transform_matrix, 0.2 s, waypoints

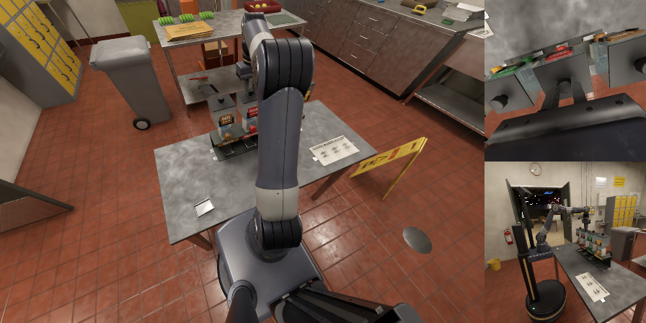R 576 -161 340, 1 0 -100, -1 100 0, 25. Base. Head -24 56. Camera 4 126 751, 51 -22 -83, -40 -92 0
matrix: -1.000 -0.014 0.013 0.576 -0.014 1.000 0.002 -0.161 -0.013 0.002 -1.000 0.340; gripper: 0.025
base: 0.000 0.000 0.000
head: -0.411 0.981

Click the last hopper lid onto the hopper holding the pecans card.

matrix: -1.000 -0.014 -0.001 0.575 -0.014 1.000 0.006 -0.163 0.001 0.006 -1.000 0.342; gripper: 0.017
head: -0.398 0.978
